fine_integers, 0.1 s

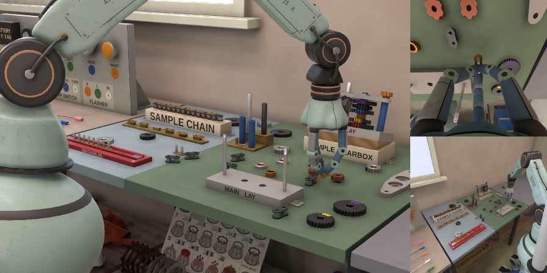R 441 -330 67, 1 0 -100, -52 -85 0, 1, tips 0 -8 146, 7 4 147, -8 4 146. Base. Camera -628 -909 480, 73 62 -28, 64 -77 -1
44058,-32965,6749,30241,-8477,124,107,0,-778,14613,750,405,14686,-826,430,14636,0,0,0

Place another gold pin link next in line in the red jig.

45521,-28644,8266,30719,-6581,117,0,0,109,14150,-485,-321,13900,403,-189,13906,-18,9,0
